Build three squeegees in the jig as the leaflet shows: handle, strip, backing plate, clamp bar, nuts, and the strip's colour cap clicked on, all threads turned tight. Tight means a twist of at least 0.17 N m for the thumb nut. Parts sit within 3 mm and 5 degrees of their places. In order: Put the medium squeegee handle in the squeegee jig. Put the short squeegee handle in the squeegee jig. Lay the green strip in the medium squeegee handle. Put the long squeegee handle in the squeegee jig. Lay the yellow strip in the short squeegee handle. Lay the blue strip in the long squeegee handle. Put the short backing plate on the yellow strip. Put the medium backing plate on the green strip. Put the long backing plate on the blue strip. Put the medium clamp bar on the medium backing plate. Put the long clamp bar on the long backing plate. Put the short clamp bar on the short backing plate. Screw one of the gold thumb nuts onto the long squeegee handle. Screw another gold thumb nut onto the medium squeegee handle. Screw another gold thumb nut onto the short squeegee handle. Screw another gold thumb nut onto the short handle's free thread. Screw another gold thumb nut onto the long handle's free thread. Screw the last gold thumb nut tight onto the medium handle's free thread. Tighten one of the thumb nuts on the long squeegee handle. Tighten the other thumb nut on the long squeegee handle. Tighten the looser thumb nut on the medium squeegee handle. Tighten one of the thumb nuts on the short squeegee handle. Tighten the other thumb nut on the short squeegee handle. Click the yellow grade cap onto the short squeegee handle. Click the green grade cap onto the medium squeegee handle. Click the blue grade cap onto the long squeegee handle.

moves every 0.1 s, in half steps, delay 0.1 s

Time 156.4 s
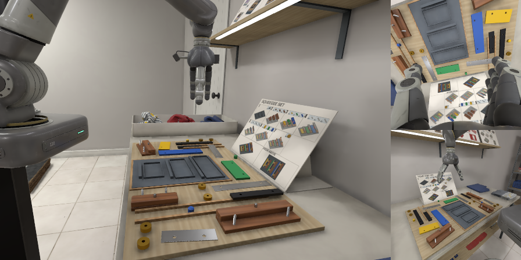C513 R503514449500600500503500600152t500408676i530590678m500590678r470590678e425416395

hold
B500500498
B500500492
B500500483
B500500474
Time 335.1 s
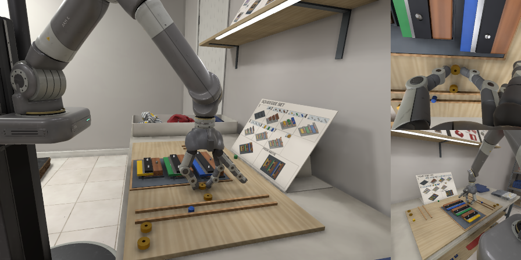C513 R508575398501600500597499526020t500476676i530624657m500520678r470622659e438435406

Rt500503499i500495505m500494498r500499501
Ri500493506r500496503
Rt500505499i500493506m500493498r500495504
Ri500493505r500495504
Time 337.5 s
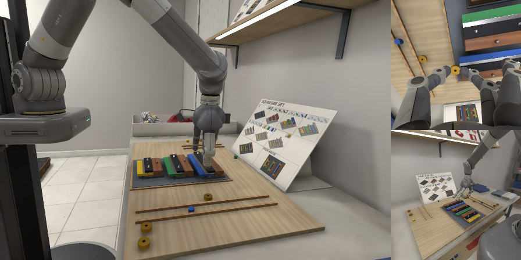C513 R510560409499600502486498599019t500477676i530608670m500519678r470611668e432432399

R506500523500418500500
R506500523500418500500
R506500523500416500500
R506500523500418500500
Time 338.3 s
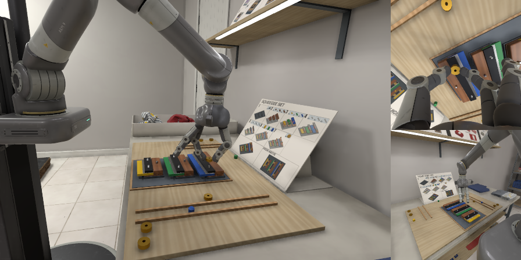C513 R513560419497600500402497518019t500477676i530608670m500519678r470611668e436437394

R501520504502484499500
R500510500
R498502501500500500500
R498500501
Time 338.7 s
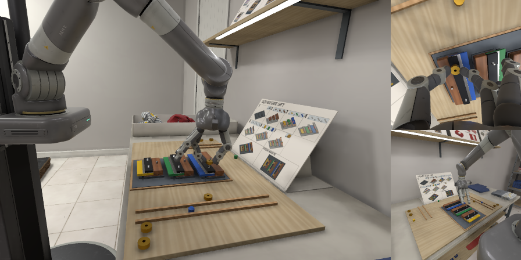C513 R513563420497600500400497506019t500477676i530608670m500519678r470611668e437440392

hold
hold
hold
hold
hold
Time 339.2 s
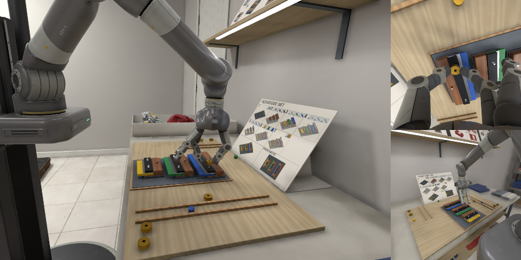C513 R513563420497600500400497506019t500477676i530608670m500519678r470611668e437440392

hold
R501504502
R501510502500498500500
R500510500m500495498r500503498
R500508500i500500499r500504497
R500504500i500501499
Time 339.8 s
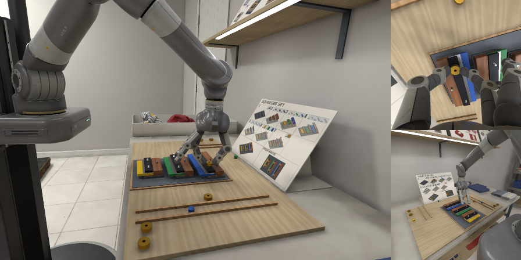C513 R513565420497600500400497505019t500477676i530608670m500519678r470612668e438441392

R500502500
Rt500503498i500502499
Rr500501499
R500500500500508500500t500503499
R500500500500546500500
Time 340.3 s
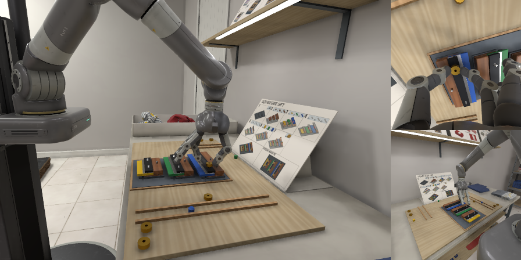C513 R513566420497600500400497505019t500477676i530609669m500519678r470615665e439441392

R500500500501586502500i500501499r500498501
R500500500501604502500
R502500499501606502500m500495499r500497502
R500500500501606502500r500497502
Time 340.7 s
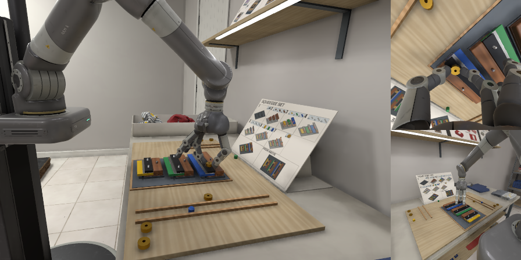C513 R514566420497600502418497557019t500477676i530610668m500519678r470614666e438439396

R499500498501606502500
R499500498503606500500
R500500500502604499500
R500500500500604500500
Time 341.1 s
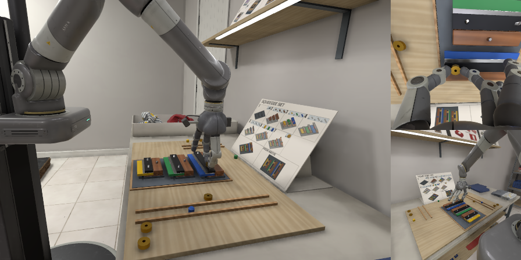C513 R514566420499600505486495599019t500477676i530610668m500520679r470611667e437436401

R500500500500602500500
R500500500500600500500
R498498501500602500500
R498500501500602500500
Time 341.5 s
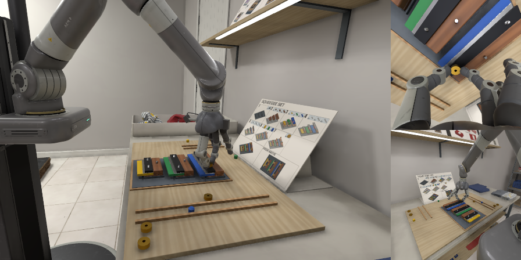C513 R514566420503600504561495579019t500477676i530610668m500520679r470611668e436433409

R498500501500602500500
R500500500500604500500
R500500500500606500500
R498500501500606500500
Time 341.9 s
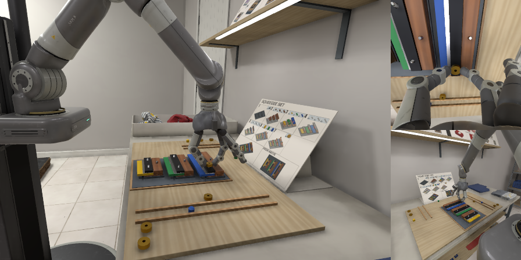C513 R514566420505600501599495511019t500477676i530610668m500520679r470611668e436431419

R498500501500606500500
R500500500500606500500
R501500502500608500500
R501500502500610500500
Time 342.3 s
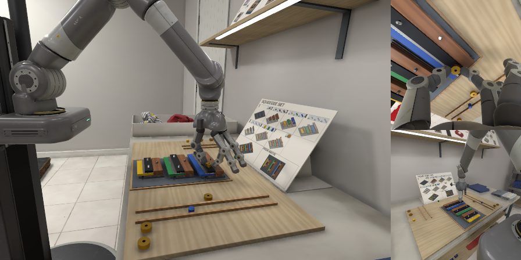C513 R513566420504600497575495434019t500477676i530610668m500520679r470611668e437432430

R500500500500610500500
R500500500500610500500
R501500502498610501500e508516539
R501500502498612501500
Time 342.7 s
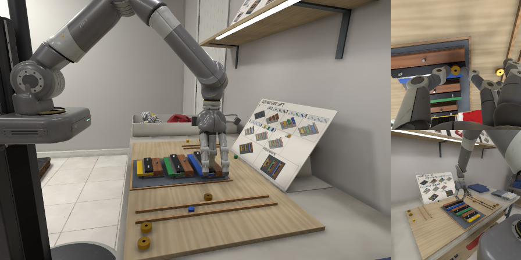C513 R513566420500600495500495400019t500477676i530610668m500520679r470611668e438435440

R500500500500612500500
R500500500500610500500
R500500500500610500500
R500500500500610500500
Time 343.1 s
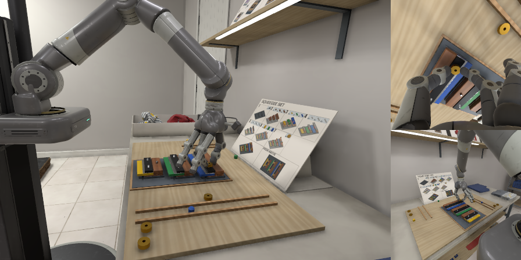C513 R513566420496600497424495436019t500477676i530610668m500520679r470611668e440439448

R500500500500612500500
R502500499498612501500
R500500500498610501500
R500500500500606500500
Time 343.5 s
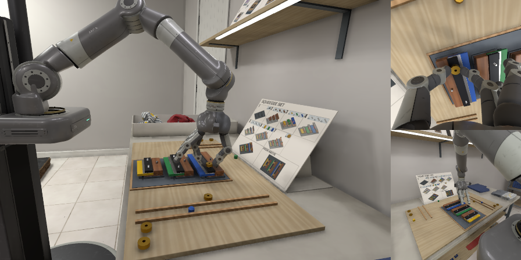C513 R514566420495600501402495516019t500477676i530610668m500520679r470611668e442444456

R500500500500584500500e501516522
R499500498500558500500e501516522
R499500498500544500500e504538546
R499502498500542500500e508572573
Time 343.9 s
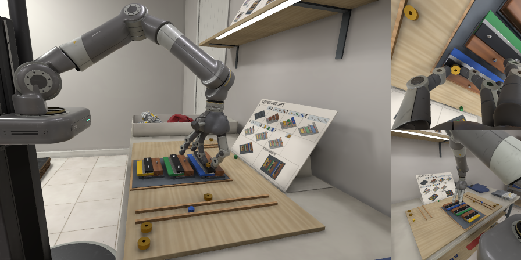C513 R514566420496600504432495573019t500477676i530610668m500520679r470611668e442449463

R499502498500542500500e508598583
R500500500500528500500e505578558
hold
hold
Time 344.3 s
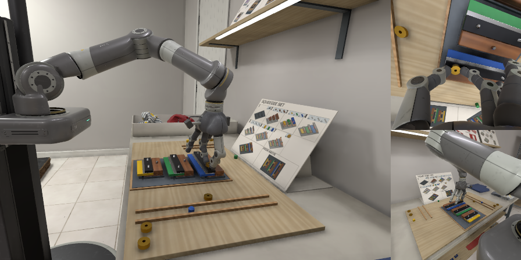C513 R514566420498600504456495589019t500477676i530610668m500520679r470611668e444466478

R500500500500502500500
R500500500t500501500m500498499
Rt500499500m500501500
Rt500498500m500502500
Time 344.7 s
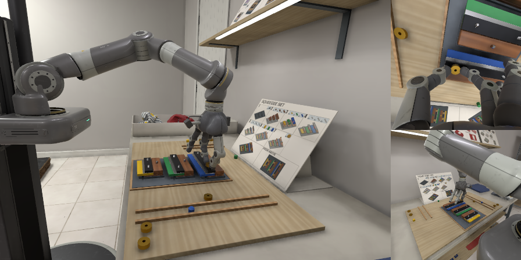C513 R514566420498600504457495590021t500477676i530610668m500521679r470611668e444467478

Rt500497500m500503500
Rt500496500m500504500
Rt500495500i500505496m500505500r500505496
Rt500498500i500510493r500509493
Ri500510493m500502499r500511492
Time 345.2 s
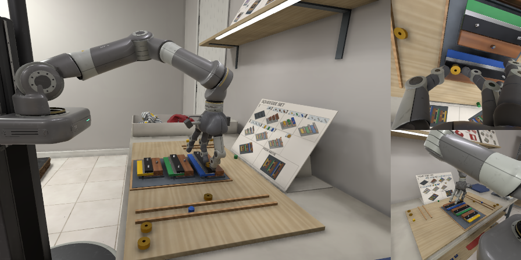C513 R514566420498600505457495590029t500473676i530611667m500525679r470612667e444467478

Ri500508494r500509493
Ri500505496m500500499
Ri500504497
Rr500504497
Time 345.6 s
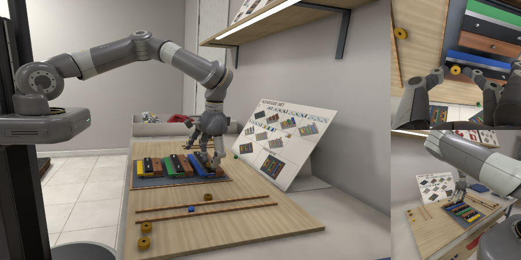C513 R514566420498600505457495590031t500472676i530622659m500526678r470622659e444467478

Ri500501499
Rr500503497
R500500500500498500500
R500500500500464500500
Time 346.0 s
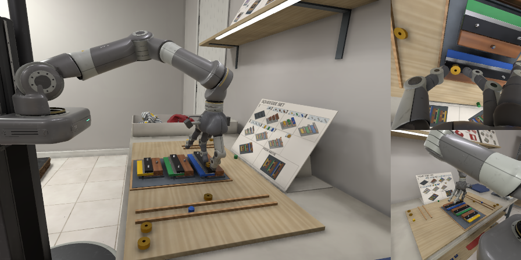C513 R514566420498600505457495590031t500472676i530624657m500526678r470625657e444467478

R500500500500420500500
R499498498500396500500
R500498500500388500500
R500498500500388500500
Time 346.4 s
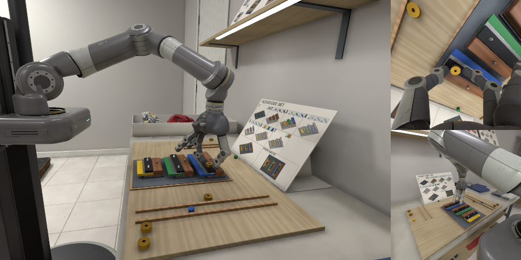C513 R513566420496600503418495557031t500472676i530625657m500526678r470625657e443460474

R500500500500390500500
R500500500500390500500
R501500502500390500500
R500498500500390500500
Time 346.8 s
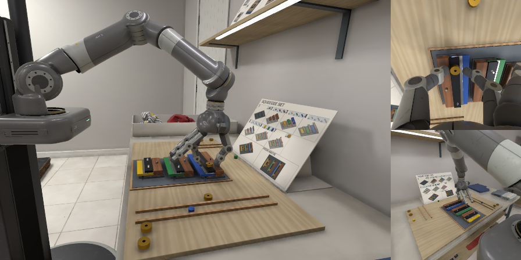C513 R513566420495600499404495474031t500472676i530625657m500526678r470625657e442451466

R499498498500390500500
R498500501500390500500
R498500501500390500500
R500498500500388500500
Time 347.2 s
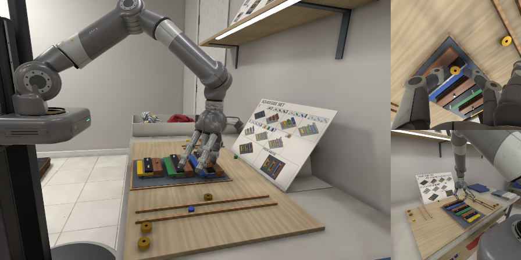C513 R513566420497600495457495410031t500472676i530625657m500526678r470625657e440443457

R500498500500388500500
R499500498500390500500
R499500498501392502500
R500500500501390502500
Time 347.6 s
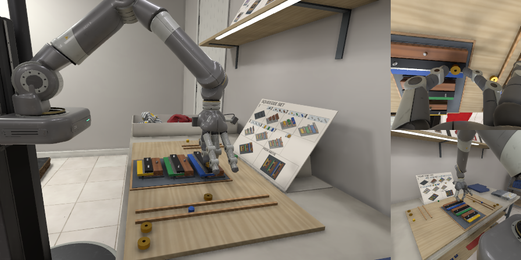C513 R513566420502600495541494409031t500472676i530625657m500526678r470625657e438436447

R500500500502390499500
R499500498502392499500
R499498498500394500500
R500500500500394500500
